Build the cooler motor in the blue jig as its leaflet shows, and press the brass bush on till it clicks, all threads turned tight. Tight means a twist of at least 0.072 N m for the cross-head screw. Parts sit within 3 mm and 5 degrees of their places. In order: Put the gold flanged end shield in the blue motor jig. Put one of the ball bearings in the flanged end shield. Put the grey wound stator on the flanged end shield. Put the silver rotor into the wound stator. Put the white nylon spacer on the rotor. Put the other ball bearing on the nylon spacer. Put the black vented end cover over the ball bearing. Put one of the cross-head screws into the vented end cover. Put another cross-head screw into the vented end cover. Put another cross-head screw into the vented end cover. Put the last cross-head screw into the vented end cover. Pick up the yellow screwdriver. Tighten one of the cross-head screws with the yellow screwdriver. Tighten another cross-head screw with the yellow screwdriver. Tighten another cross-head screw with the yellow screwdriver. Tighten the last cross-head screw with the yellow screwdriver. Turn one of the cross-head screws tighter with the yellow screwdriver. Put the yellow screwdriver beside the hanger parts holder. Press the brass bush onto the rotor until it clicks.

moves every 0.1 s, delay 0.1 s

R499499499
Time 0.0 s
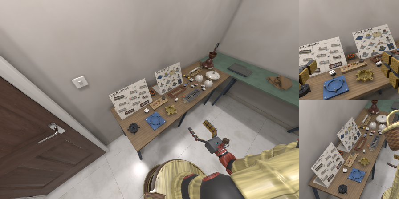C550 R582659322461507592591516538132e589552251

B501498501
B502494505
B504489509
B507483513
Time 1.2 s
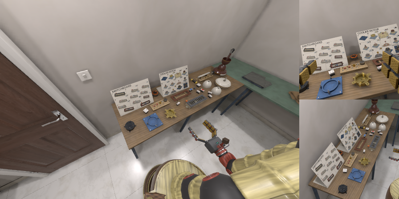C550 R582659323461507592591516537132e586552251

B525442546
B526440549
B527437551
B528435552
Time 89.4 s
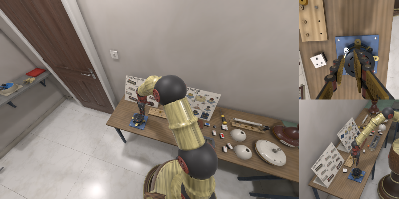C550 R489702377499600500470500405021e519561304

R547505516
R546510516
R544516515
R541522514
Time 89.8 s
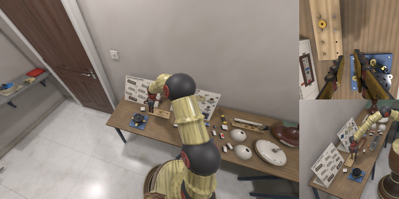C550 R509706384499600500471500404021e528563309

R533529511
R525533508
R514530504
R505522501
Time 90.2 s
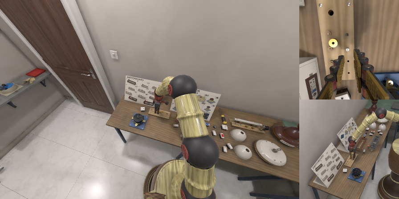C550 R521717388500600499471499404021e534571317

R501512499
R500504498500500500500
hold
hold
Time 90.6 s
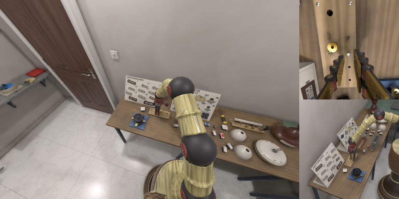C550 R523724389500600499471499404021e534575320

R501506500501500500500
R501512500501500500479
R501509499
R501501499
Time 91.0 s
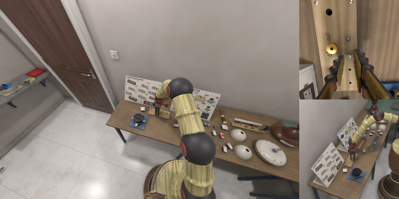C550 R523728389500600500471500404021e534577322

hold
R501498498
hold
hold
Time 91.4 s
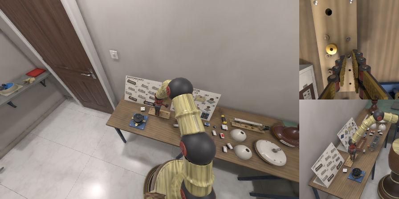C550 R523728389500600500471500404009e534577322

hold
hold
hold
hold
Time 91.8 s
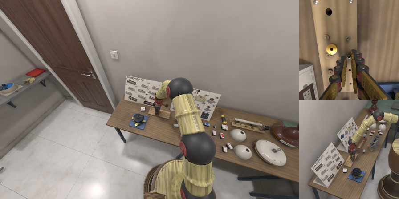C550 R523728389500600500471500404008e534577322

hold
R501485499
R500472499
R499463498
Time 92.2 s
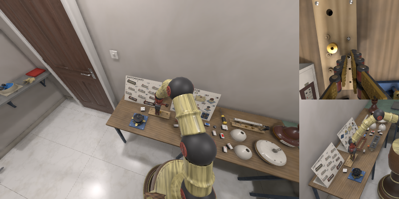C550 R523727389500600500471500404007e534576321

R496464495
R486468489
R474474482
R466481475
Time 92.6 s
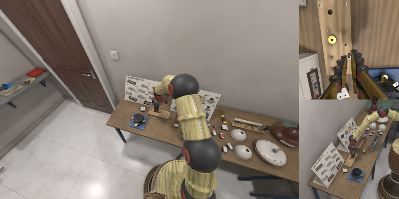C550 R518711386500600501471501404007e533567313

R462486473
R461492472
R460495472
R460497472
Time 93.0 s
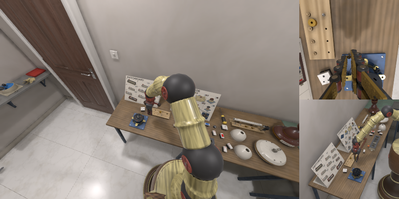C550 R501706375501600501471501404007e526561305

R460498473
R463500474
R467502476
R477506483
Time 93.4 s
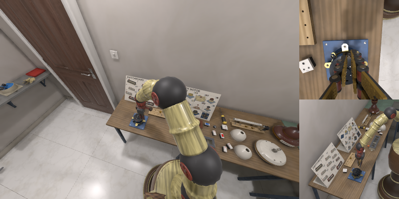C550 R484706364501600500471501404007e517559300

R488511491
R497515496
R500515499
R501510499
